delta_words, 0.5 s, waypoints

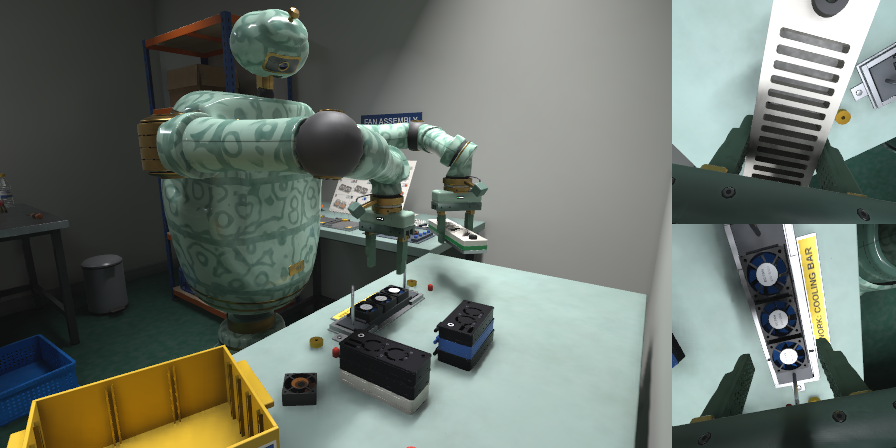R 105 273 793, 0 100 0, -77 0 64, 64. L 296 253 936, 0 100 -2, -100 0 -10, 56. Base. Camera 1179, 0 22 98, 100 1 0

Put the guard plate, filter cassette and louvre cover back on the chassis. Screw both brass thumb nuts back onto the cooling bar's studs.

R left 42 up 22 near 54 ccw 20 L left 22 up 1 near 17 cw 5 close 14 B500500500
